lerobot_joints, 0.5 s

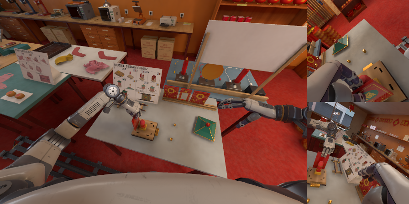R joints -30 54 42 117 117 -72 -42, 370 -351 1118, 10 47 -88, 64 64 42, 96, tips 15 -12 123, 21 106 124, 4 106 125, -13 107 122, -28 104 102. L joints 36 35 -43 100 81 -84 -60, 461 117 961, 2 1 -100, 23 97 1, 2, tips 15 -38 125, 24 -55 126, 6 -56 126, -10 -42 58, -22 -41 53. Torso joints 820. Base. Head 0 51. Camera 126 0 1525, 63 0 -78, 0 -100 0
{"right_j1.pos": -29.9, "right_j2.pos": 53.7, "right_j3.pos": 41.8, "right_j4.pos": 117.3, "right_j5.pos": 116.8, "right_j6.pos": -71.6, "right_j7.pos": -42.0, "right_grip.pos": 100, "right_thumb_x.pos": 15.0, "right_thumb_y.pos": -12.1, "right_thumb_z.pos": 123.0, "right_index_x.pos": 21.1, "right_index_y.pos": 105.7, "right_index_z.pos": 124.2, "right_middle_x.pos": 4.0, "right_middle_y.pos": 106.4, "right_middle_z.pos": 125.3, "right_ring_x.pos": -12.5, "right_ring_y.pos": 106.8, "right_ring_z.pos": 121.6, "right_little_x.pos": -28.1, "right_little_y.pos": 104.4, "right_little_z.pos": 102.2, "left_j1.pos": 36.1, "left_j2.pos": 35.4, "left_j3.pos": -42.9, "left_j4.pos": 99.8, "left_j5.pos": 81.0, "left_j6.pos": -84.1, "left_j7.pos": -59.9, "left_grip.pos": 2, "left_thumb_x.pos": 15.0, "left_thumb_y.pos": -38.3, "left_thumb_z.pos": 125.5, "left_index_x.pos": 23.8, "left_index_y.pos": -54.8, "left_index_z.pos": 125.8, "left_middle_x.pos": 6.4, "left_middle_y.pos": -55.7, "left_middle_z.pos": 125.8, "left_ring_x.pos": -9.7, "left_ring_y.pos": -42.3, "left_ring_z.pos": 58.1, "left_little_x.pos": -21.8, "left_little_y.pos": -40.9, "left_little_z.pos": 52.7, "t1.pos": 819.5, "forward.pos": 0.0, "left.pos": 0.0, "turn_left.pos": 0.0, "pan.pos": 0.1, "tilt.pos": 51.3}

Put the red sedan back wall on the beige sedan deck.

{"right_j1.pos": -29.9, "right_j2.pos": 53.7, "right_j3.pos": 41.9, "right_j4.pos": 117.3, "right_j5.pos": 116.8, "right_j6.pos": -71.6, "right_j7.pos": -42.0, "right_grip.pos": 100, "right_thumb_x.pos": 14.9, "right_thumb_y.pos": -12.0, "right_thumb_z.pos": 123.1, "right_index_x.pos": 21.1, "right_index_y.pos": 105.6, "right_index_z.pos": 124.3, "right_middle_x.pos": 3.9, "right_middle_y.pos": 106.3, "right_middle_z.pos": 125.3, "right_ring_x.pos": -12.6, "right_ring_y.pos": 106.7, "right_ring_z.pos": 121.6, "right_little_x.pos": -28.2, "right_little_y.pos": 104.3, "right_little_z.pos": 102.2, "left_j1.pos": 35.4, "left_j2.pos": 35.2, "left_j3.pos": -43.2, "left_j4.pos": 98.9, "left_j5.pos": 80.4, "left_j6.pos": -83.2, "left_j7.pos": -61.1, "left_grip.pos": 0, "left_thumb_x.pos": 16.6, "left_thumb_y.pos": -47.1, "left_thumb_z.pos": 123.1, "left_index_x.pos": 22.8, "left_index_y.pos": -50.5, "left_index_z.pos": 124.6, "left_middle_x.pos": 5.8, "left_middle_y.pos": -51.7, "left_middle_z.pos": 123.1, "left_ring_x.pos": -9.9, "left_ring_y.pos": -41.5, "left_ring_z.pos": 57.8, "left_little_x.pos": -21.3, "left_little_y.pos": -40.1, "left_little_z.pos": 53.2, "t1.pos": 819.5, "forward.pos": 0.0, "left.pos": 0.0, "turn_left.pos": 0.0, "pan.pos": 0.1, "tilt.pos": 51.3}
